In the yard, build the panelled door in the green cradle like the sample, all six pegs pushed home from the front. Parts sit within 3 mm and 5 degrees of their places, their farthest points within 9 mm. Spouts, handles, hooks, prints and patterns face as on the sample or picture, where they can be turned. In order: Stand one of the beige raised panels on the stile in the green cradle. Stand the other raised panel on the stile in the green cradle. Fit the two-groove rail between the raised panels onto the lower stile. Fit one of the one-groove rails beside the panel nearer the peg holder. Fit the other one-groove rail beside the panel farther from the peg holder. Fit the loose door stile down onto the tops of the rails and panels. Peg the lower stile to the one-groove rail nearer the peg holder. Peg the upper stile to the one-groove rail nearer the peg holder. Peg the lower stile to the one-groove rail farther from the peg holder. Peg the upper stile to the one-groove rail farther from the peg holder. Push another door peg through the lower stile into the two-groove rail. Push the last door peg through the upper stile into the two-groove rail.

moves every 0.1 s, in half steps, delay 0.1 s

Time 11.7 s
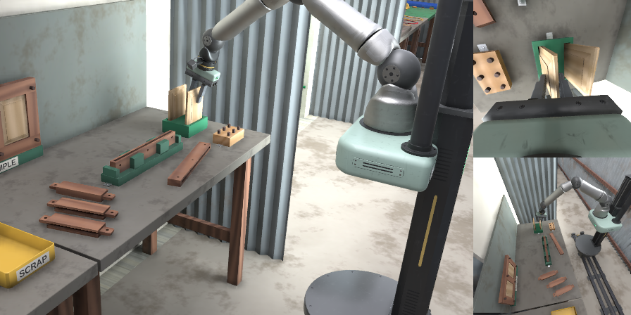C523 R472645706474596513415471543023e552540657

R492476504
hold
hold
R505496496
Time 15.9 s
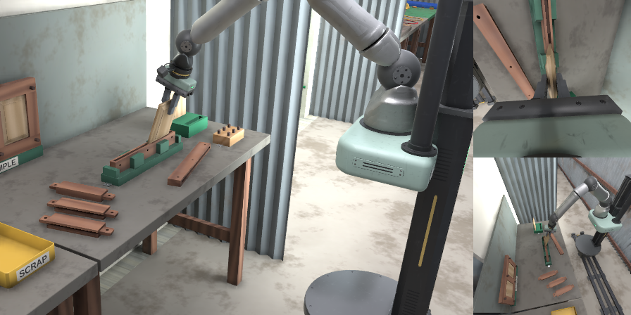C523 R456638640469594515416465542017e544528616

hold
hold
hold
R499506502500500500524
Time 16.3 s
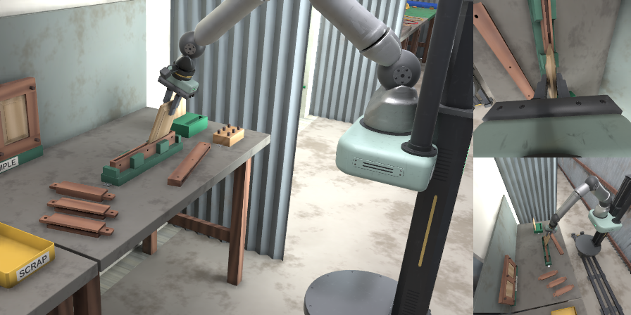C523 R456638640469594516416465542017e544527616

hold
hold
R501498498
R501496498
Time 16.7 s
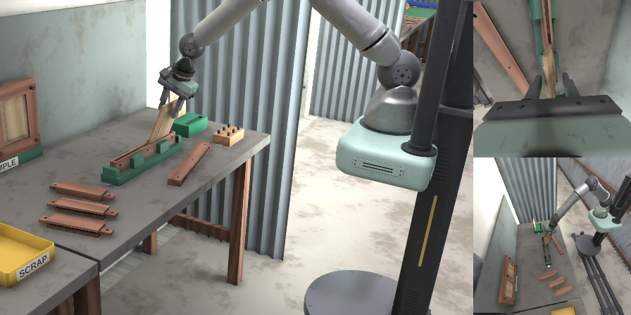C523 R456638640469594516416465542041e544528616

R505484496
R511470496
R519450495
R526440502
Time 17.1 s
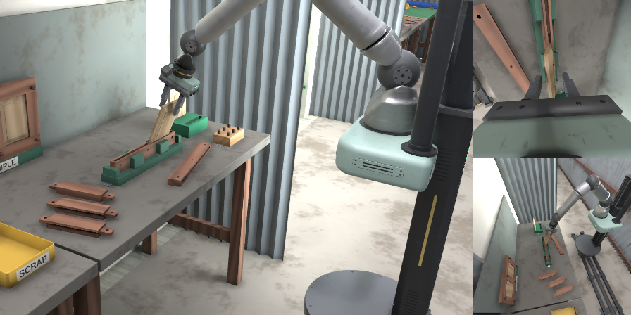C523 R458633639469594516416465542041e548523615

R536460535
R542490573501500498503
R533508598500500497500
R518514607
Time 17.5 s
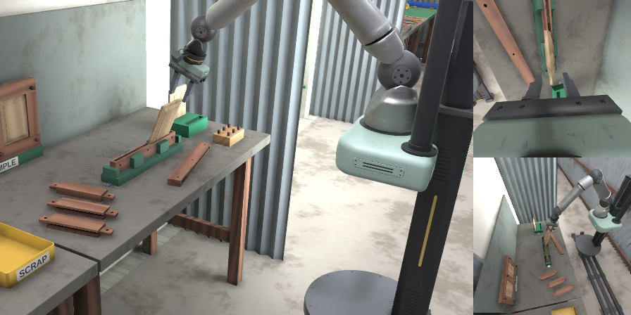C523 R466627653469594516416466542044e554518622

R494518612
R478516610498500499504e484542579
R472514612
R473514613
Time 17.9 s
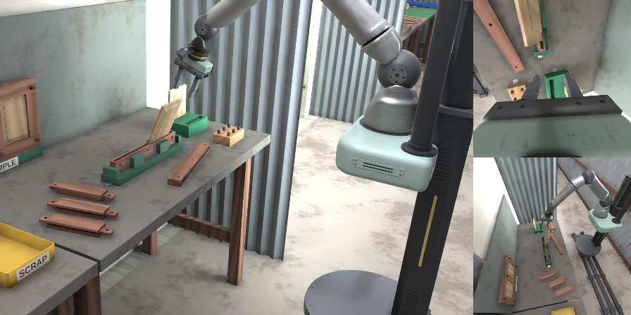C523 R464630675470594515416467542048e551527639

R478516610
R486514610500500500500
R493514601
R497512586500500500503
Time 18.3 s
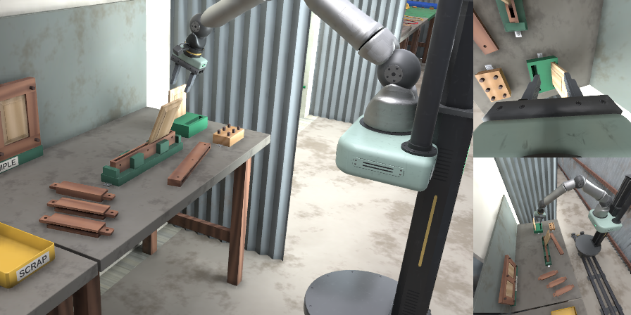C523 R460633700471594515416467543048e548540653

R499508563
R499506540
R499502517
R499500504
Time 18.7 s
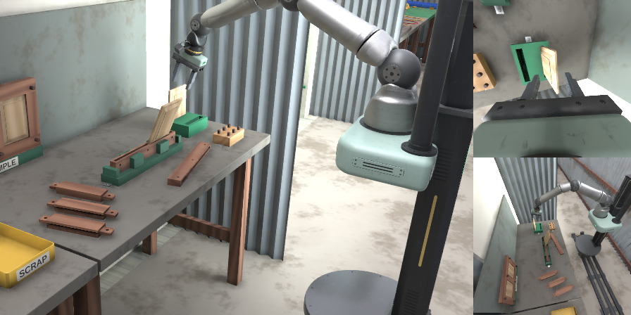C523 R459635712471595514416468543051e548547658

hold
hold
hold
R494516501
R489534504
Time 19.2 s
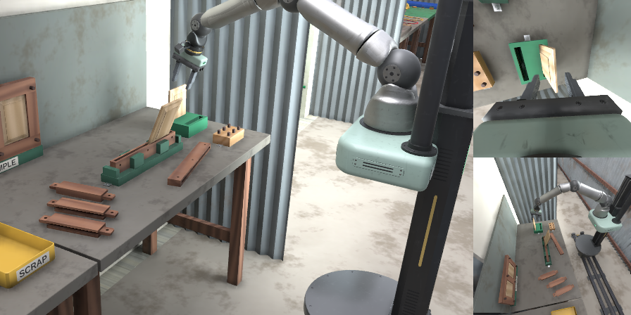C523 R459635712471594515416467543051e547548658

R484548508
R484550508
R487544507
R491532505
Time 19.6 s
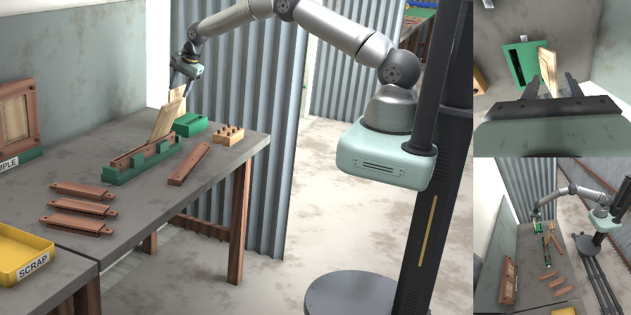C523 R456646713471595514416468543051e544558660

R495518504
hold
hold
R500498500500500500460
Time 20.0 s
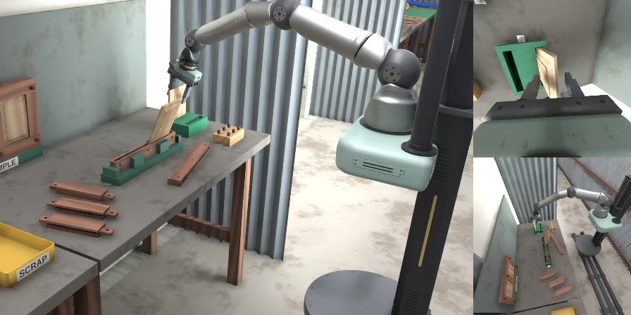C523 R455649714471595515416467543051e543560660

R500500500500500500460
R500500500500500500469
hold
R493498502
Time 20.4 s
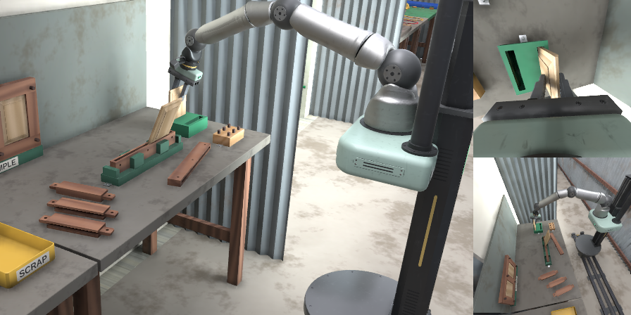C523 R456649714473595514415469543025e543561660

R493486502
R492472504
R491462505
R489462507
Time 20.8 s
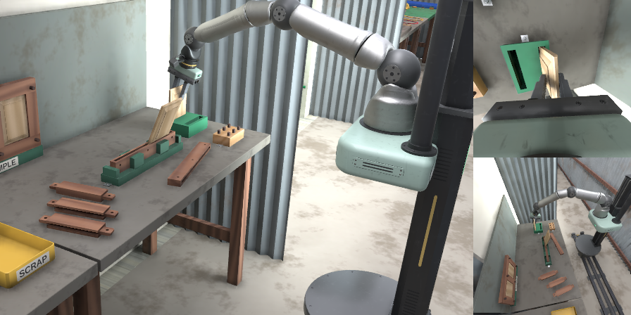C523 R456645713474596513414471543023e543559660

R491474505
hold
hold
hold
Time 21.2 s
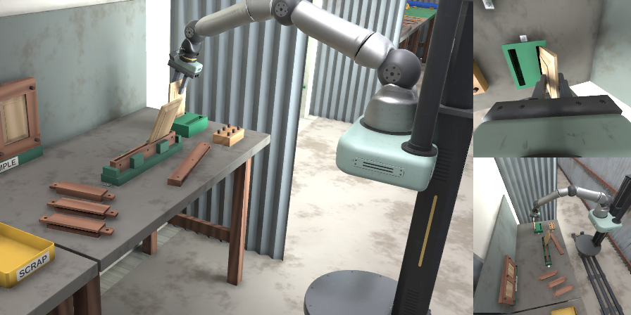C523 R456642714473595514415470543022e544557659

R504498498
R516500492
R529500485
R533494483
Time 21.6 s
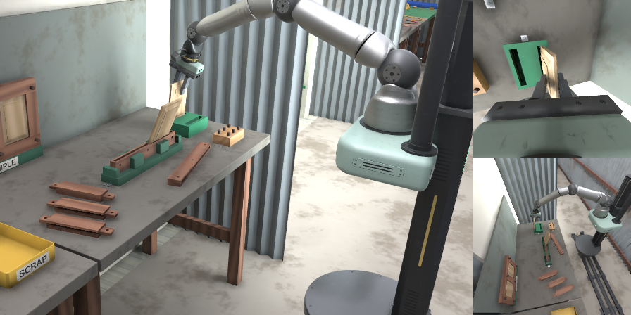C523 R458643712471595514415468543021e546550659

R531476486
R524464488
R517466491
R509472495
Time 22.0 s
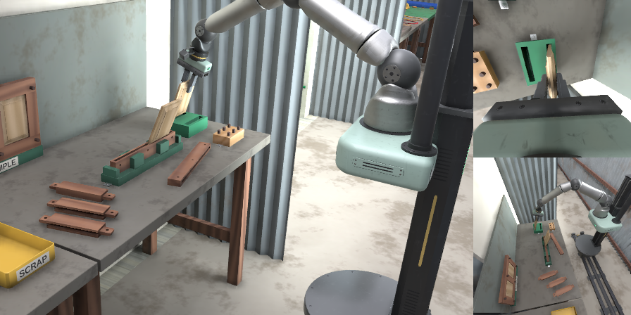C523 R465637709471595515416467542017e550541657

hold
R500494500
hold
hold
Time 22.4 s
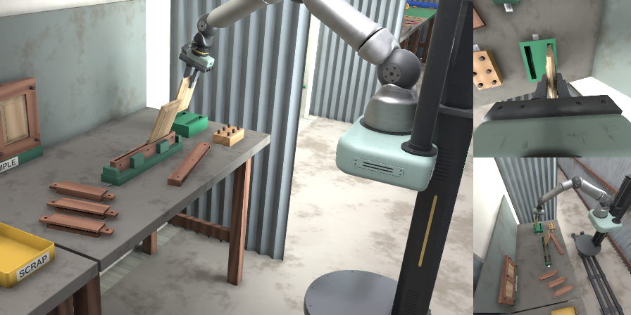C523 R465635709471595515416468543017e551540656

hold
R496498482
R492494461e499486484
R484486432
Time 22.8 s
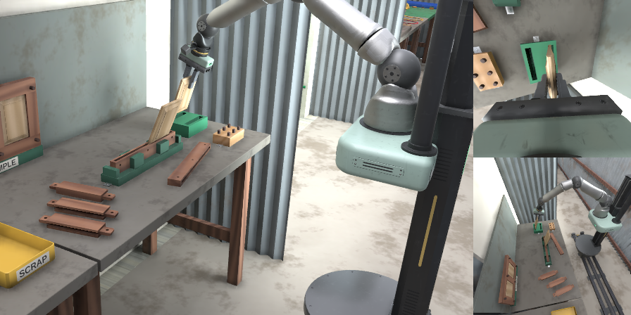C523 R464635705471595514416468543017e551538654

R480478411
R475468395
R476460390
R476454388
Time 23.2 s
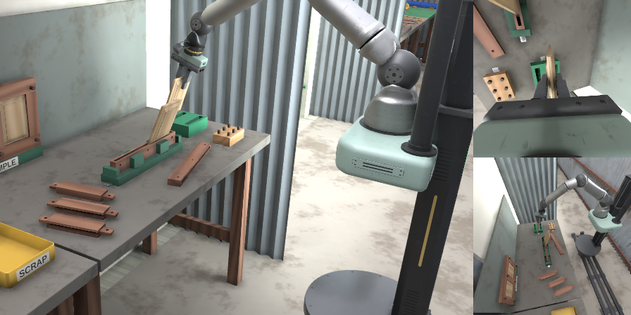C523 R459628683471595515416467543017e549530641

R476452388
R474454386498500499500
R473454388
R474452389e500482444
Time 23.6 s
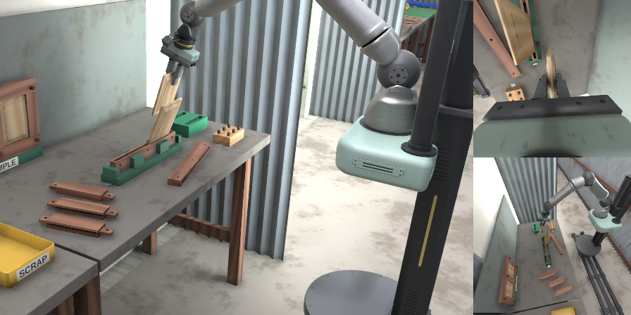C523 R454618657472595514415468543017e549524626

R474452389e503484447
R476454388500500500500e499490446
R474458386
R474480386
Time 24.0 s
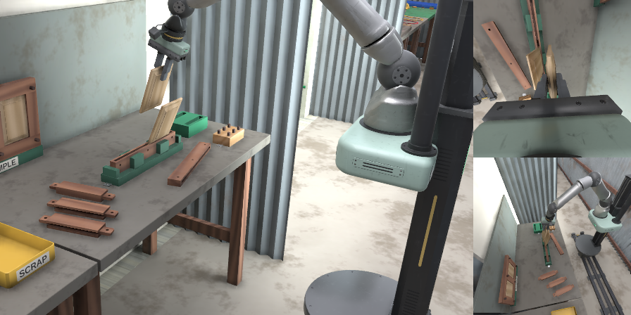C523 R448608632472595514415468543017e549522614

R475514392
R479556410
R484584432
R487590455
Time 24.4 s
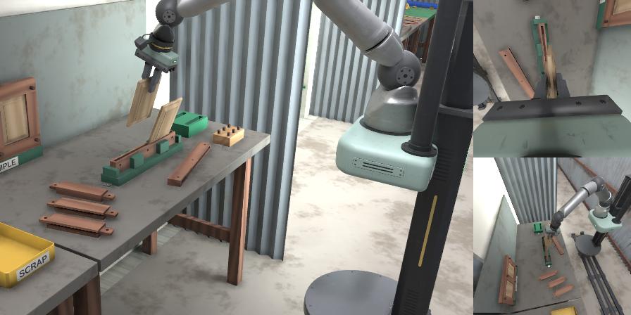C523 R443618612472595514415468543017e543528603

R488576473
R489556489498500499500
R491538498
R496518502
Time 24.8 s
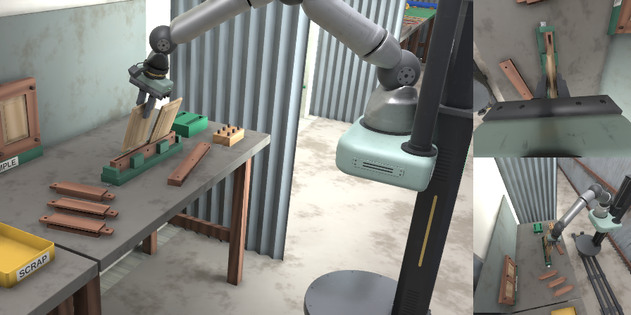C523 R441633609473595514415470543017e538536601

hold
R500498500
hold
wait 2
R496506502
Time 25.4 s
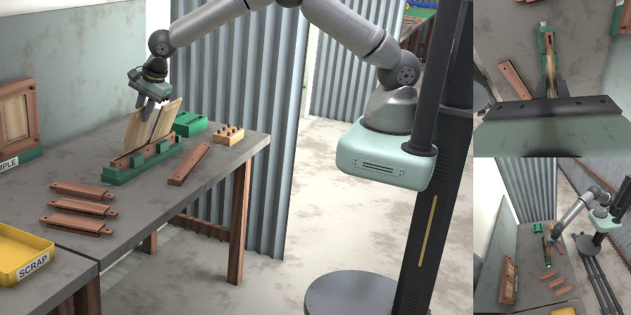C523 R440633609473595514415469543017e538536601

R493516502502500501500
R493522502
R496520502
R500512500504500505500
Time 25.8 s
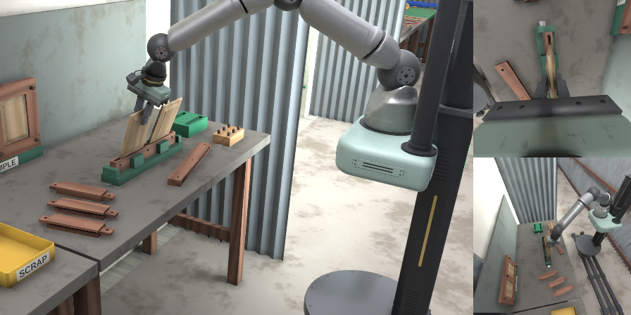C523 R439637609472595514415469543017e536539601

R504510498504500508500
R503510500504500505500
hold
hold
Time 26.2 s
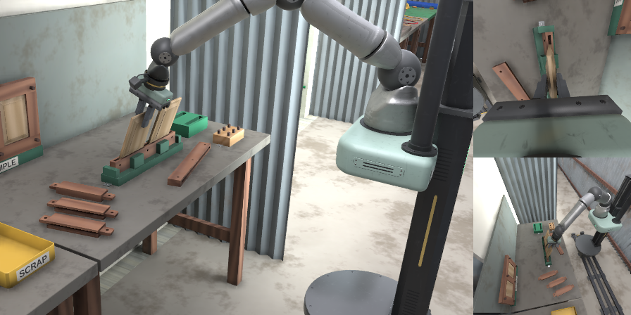C523 R440637609468594516417465542017e537538599

R498510503502500501524
hold
hold
R500498500500500500500
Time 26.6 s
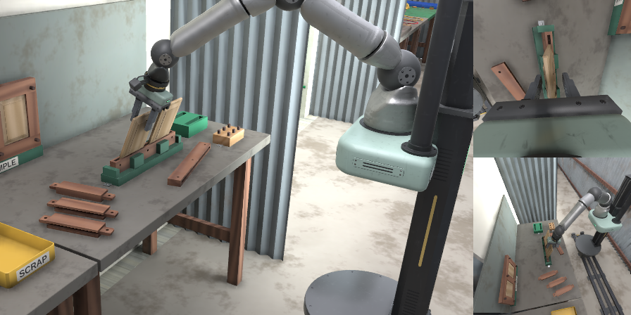C523 R440639609468593516417464542041e537538599

R501496498
R504488498
R509474495
R515456494
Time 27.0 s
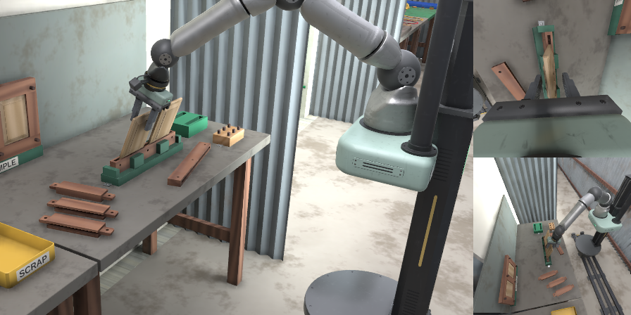C523 R440636609468593516417464542041e538536598

R520442490
R521438489
R520442490e529462505
R515456494
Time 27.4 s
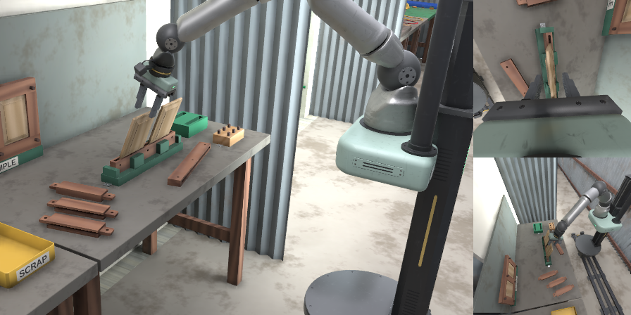C523 R445624606468593516417464542041e545527598

R511472496
R505486496
hold
hold
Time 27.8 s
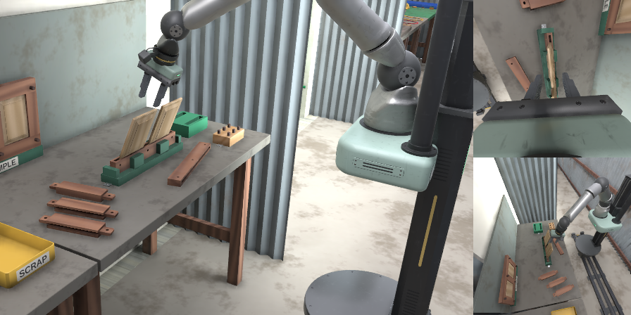C523 R447618605468593516417464542041e547524598

hold
hold
R498510486503490500500
R496522469507478498500
R492532445514462495500
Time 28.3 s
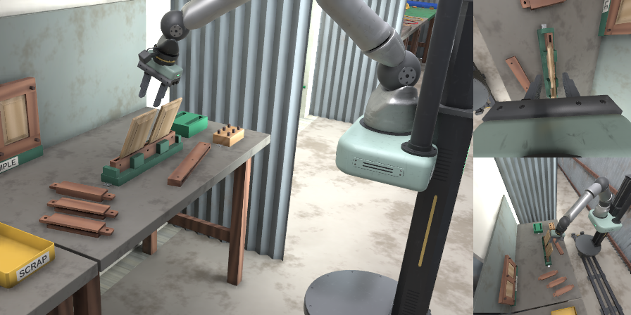C523 R446620603468593516414464537041e546526597

R489540426516448495500
R488544405519438495500
R488544395522434494500
R486544391523432493500
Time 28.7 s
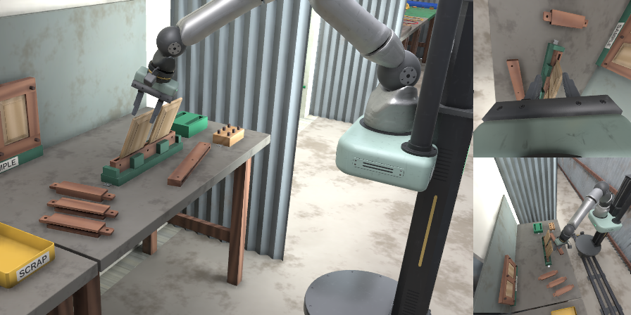C523 R444629585465593515406466494041e542532590

R486548393525430494500
R486562403525430494500
R489576410525430494500
R488586420526430495500
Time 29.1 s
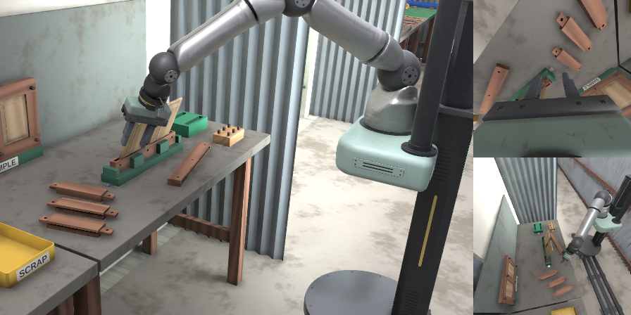C523 R441641563463592513423477441041e536546581

R490586424525432497500
R493578431522438497500
R491568443520448497500
R495550458514462498500
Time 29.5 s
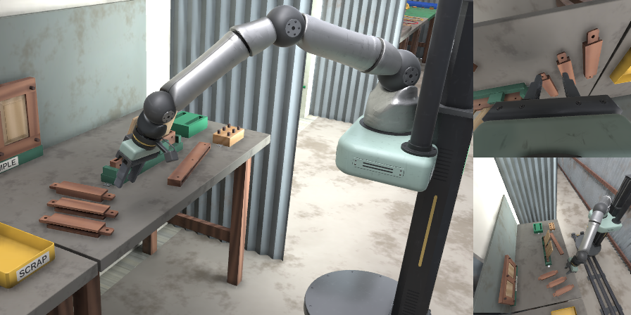C523 R438661545460591511465496406041e532563574

R498532473508476499500
R497512488504488501500
hold
R500500500
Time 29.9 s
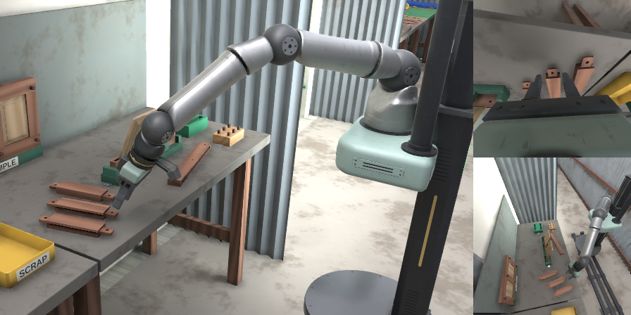C523 R438665541459590510476500403041e532568572

hold
hold
hold
R496512502
R489524504
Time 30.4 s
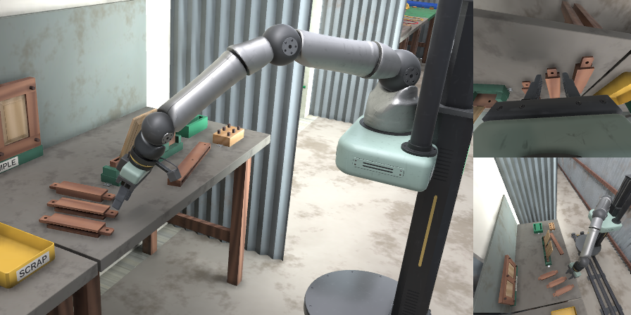C523 R438666542458590510476500403041e531569572

R484536505
R484538505498500499500
R486534505
R489522504500500500500
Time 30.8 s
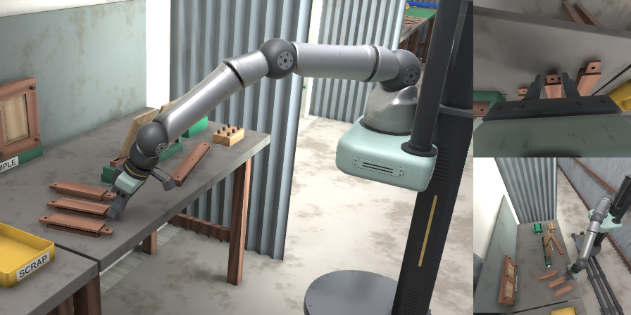C523 R434674543459591510476500403041e530579573

R494512501
hold
hold
hold
hold
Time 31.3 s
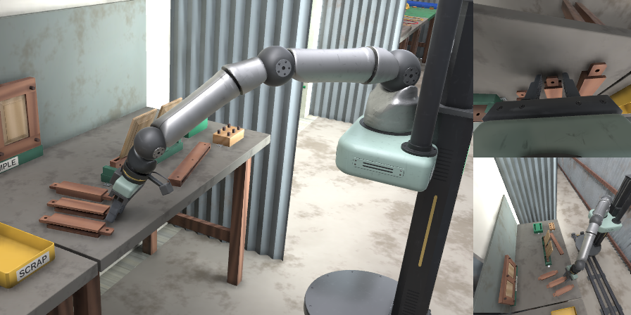C523 R434676543459591510476500403041e530581573

R500500500500500500460
hold
hold
hold
R500490500
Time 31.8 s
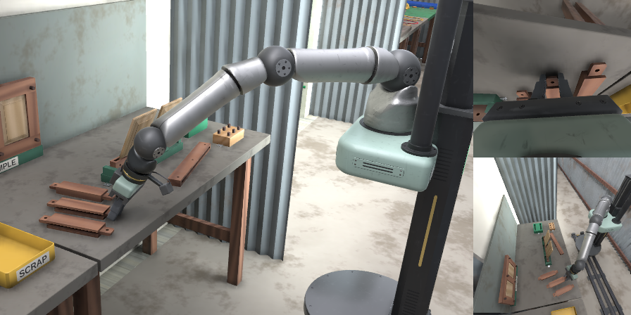C523 R434676543459591510476500403023e530581573

R500474500
R504454511508490503500
R512436527519474507500e507412513
R520424543532458507500e520392513
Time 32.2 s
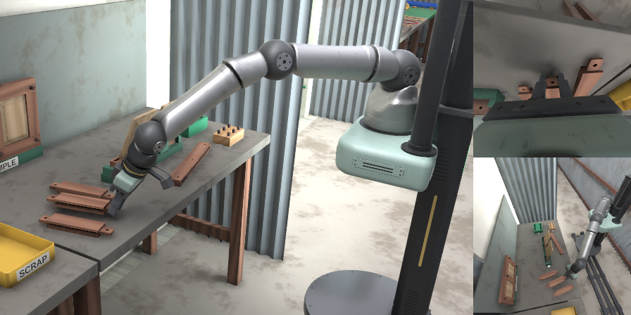C523 R434669545457590511482504402023e531569574

R529420558547446508500
R538420562554442509500
R541420565559442505500
R541422565563444503500
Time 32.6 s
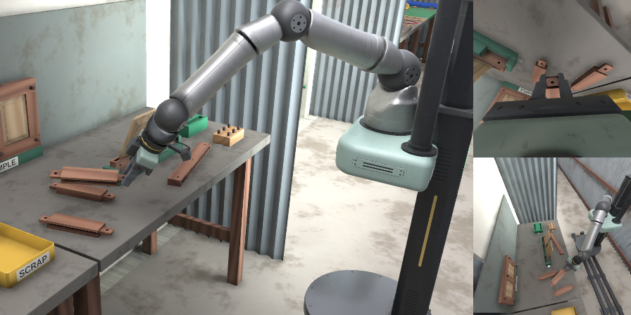C523 R443649559443579523526544414023e540545572

R541420562565446505500
R541418562565448505500
R541418562566450503500
R542418560568454500500
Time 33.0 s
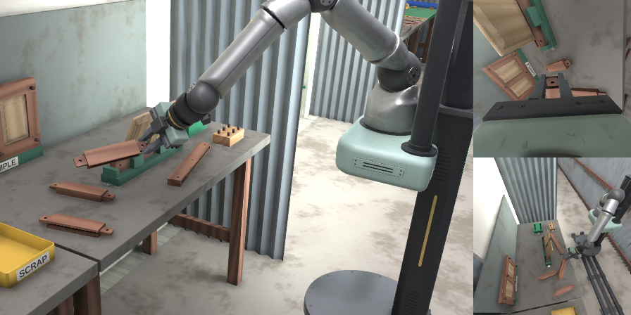C523 R451633571432566531550574454023e555529566

R542418560571458499500
R542418560572460498500
R542418560574464496500
R542416560576468496500
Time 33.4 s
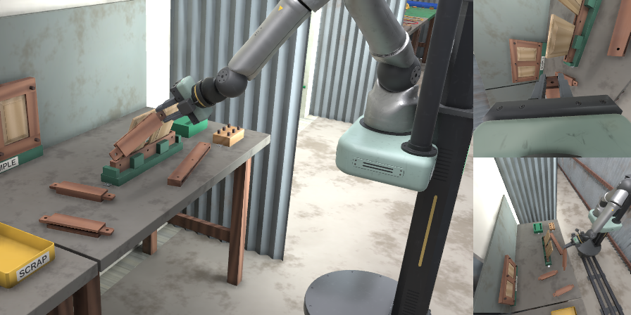C523 R462613587420546539557578524023e568518566

R542418560576470496500
R538420559576472496500
R529420563579474496500
R513424565579478496500
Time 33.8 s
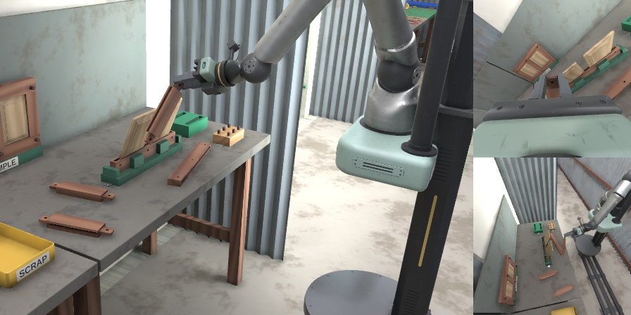C523 R470597598413527542550550571023e578509570

R495430572578484494500e506496502
R478454564565492495500
R469490550542496497500
R470516532521498499500
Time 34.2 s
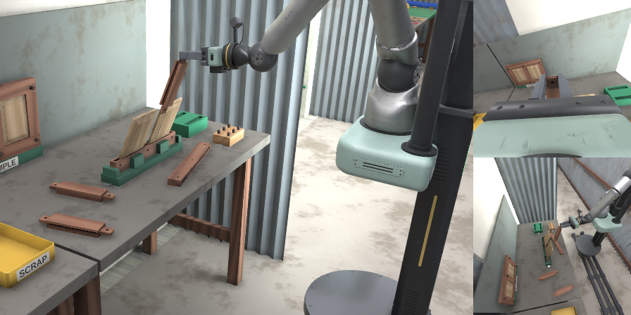C523 R468585613410509542542504590023e575512569

R479528517
R491522505
R496512502500500500500
hold
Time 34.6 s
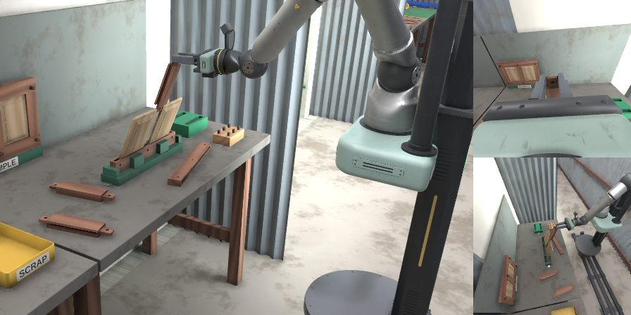C523 R464589616409507542542499591023e569516568

hold
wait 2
R499506502
R496512502
R493516502
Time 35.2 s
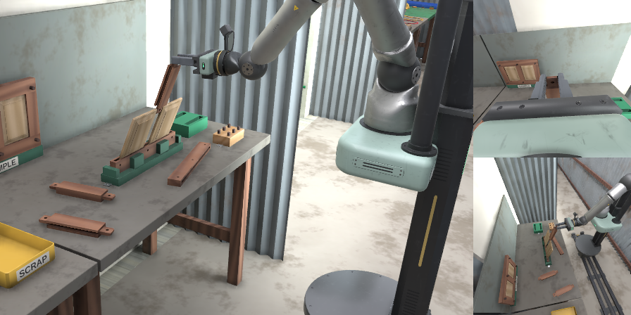C523 R463591616409507542542498591023e568517567

R496514502
R498508503
hold
R500498500500500503500
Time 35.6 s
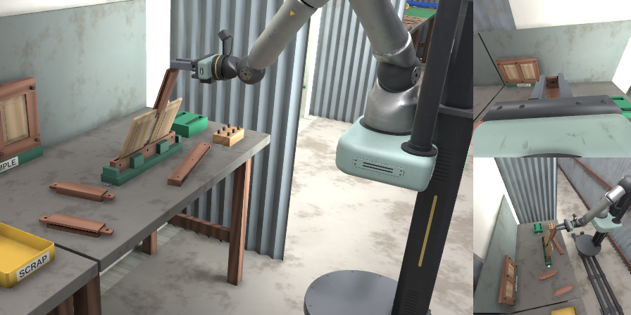C523 R462593617409507542542498591023e566518567

hold
hold
R492514504498502499500
R480530510497504498500
